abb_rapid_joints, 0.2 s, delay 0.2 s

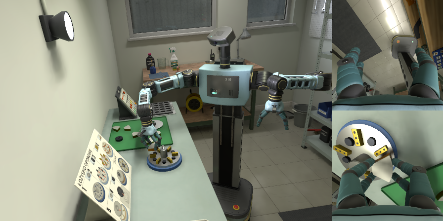R joints 76 56 -79 85 -93 86 -58, 525 -309 83, -1 10 -100, -7 -99 -10, 34, tips 19 -34 132, 19 15 130, -19 15 130, -19 -36 132. L joints 139 86 -124 135 -77 99 -41, 331 300 207, 0 0 -100, 0 -100 0, 112, tips 19 66 131, 19 -66 131, -19 -66 131, -19 66 131. Torso joints 727. Base. Camera 1500 289 783, -82 -41 -40, -41 91 -8
T_ROB_R: MoveAbsJ [75.9,56.0,-79.3,84.6,-92.7,85.8,-58.2], vmax, fine, tool0;
T_ROB_R: g_MoveTo 33.6;
T_ROB_R: Set_thumb [18.7,-34.5,131.5];
T_ROB_R: Set_index [18.6,15.3,130.1];
T_ROB_R: Set_middle [-18.6,15.2,129.8];
T_ROB_R: Set_ring [-18.6,-36.0,131.8];
T_ROB_L: MoveAbsJ [139.2,86.0,-123.9,135.0,-77.1,98.6,-41.1], vmax, fine, tool0;
T_ROB_L: g_MoveTo 111.7;
T_ROB_L: Set_thumb [18.6,66.1,131.0];
T_ROB_L: Set_index [18.6,-66.1,131.0];
T_ROB_L: Set_middle [-18.6,-66.1,131.0];
T_ROB_L: Set_ring [-18.6,66.1,131.0];
Set_torso [727.2];
Set_base [0.0,0.0,0.0];

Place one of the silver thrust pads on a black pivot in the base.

T_ROB_R: MoveAbsJ [75.0,55.9,-79.5,84.5,-93.1,84.7,-58.4], vmax, fine, tool0;
T_ROB_R: g_MoveTo 19.2;
T_ROB_R: Set_thumb [17.7,-22.9,130.2];
T_ROB_R: Set_index [18.6,2.6,124.5];
T_ROB_R: Set_middle [-18.6,1.7,124.4];
T_ROB_R: Set_ring [-18.6,-23.9,130.4];
T_ROB_L: MoveAbsJ [139.2,86.1,-123.9,135.0,-77.1,98.6,-41.1], vmax, fine, tool0;
Set_base [0.1,0.0,0.0];
